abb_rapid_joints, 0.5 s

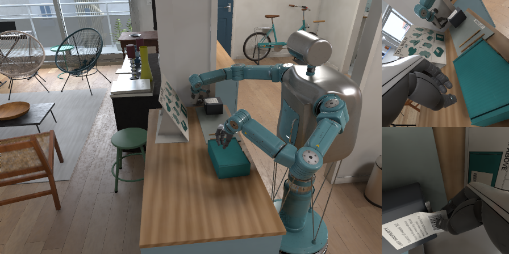R joints 86 44 -82 63 55 -101 -12, 519 -480 948, -58 -65 -49, 64 1 -77, 0, tips 14 38 124, 21 48 125, 5 53 125. L joints 72 48 -51 103 92 -72 -29, 507 164 1028, 11 -6 -99, -27 96 -9, 13, tips 15 -33 125, 21 -61 125, 4 -61 126. Torso joints 297. Base. Camera 738 1210 1737, -7 -86 -50, -100 9 -2
T_ROB_R: MoveAbsJ [86.2,44.0,-82.1,63.5,54.6,-100.5,-11.6], vmax, fine, tool0;
T_ROB_R: g_MoveTo 0.0;
T_ROB_R: Set_thumb [14.1,38.0,124.3];
T_ROB_R: Set_index [20.7,47.8,124.7];
T_ROB_R: Set_middle [4.6,53.3,124.8];
T_ROB_L: MoveAbsJ [71.8,48.0,-51.2,102.9,91.8,-71.9,-28.5], vmax, fine, tool0;
T_ROB_L: g_MoveTo 13.5;
T_ROB_L: Set_thumb [14.9,-32.7,124.6];
T_ROB_L: Set_index [20.9,-61.1,125.1];
T_ROB_L: Set_middle [4.1,-61.3,125.5];
Set_torso [297.3];
Set_base [0.0,0.0,0.0];

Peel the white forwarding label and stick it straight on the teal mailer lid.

T_ROB_R: MoveAbsJ [87.6,44.9,-81.2,65.1,54.3,-101.3,-11.1], vmax, fine, tool0;
T_ROB_R: Set_thumb [16.7,55.5,117.9];
T_ROB_R: Set_index [20.1,40.2,121.3];
T_ROB_R: Set_middle [4.8,48.7,122.7];
T_ROB_L: Set_thumb [14.6,-31.8,124.8];
T_ROB_L: Set_index [20.8,-60.9,125.9];
T_ROB_L: Set_middle [4.1,-61.3,125.7];
Set_base [-0.1,0.1,0.0];
